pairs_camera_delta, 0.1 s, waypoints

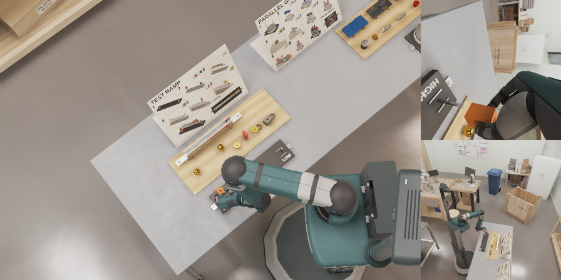R 46 222 2301, -26 -35 90, -89 45 -8, 12, tips 15 28 124, 15 65 125, 6 44 63. Base. Camera 2363, -8 -32 -95

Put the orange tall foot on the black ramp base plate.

position x=-3 y=+8 z=-1 rotation rx=-0.3 ry=-0.4 rz=-0.8 grip=-12 thumb thumb_x=+1 thumb_y=+15 thumb_z=-4 index index_x=+2 index_y=-15 index_z=-4 middle middle_x=+0 middle_y=+0 middle_z=+0 | base forward=+0 left=+0 turn_left=+0.0
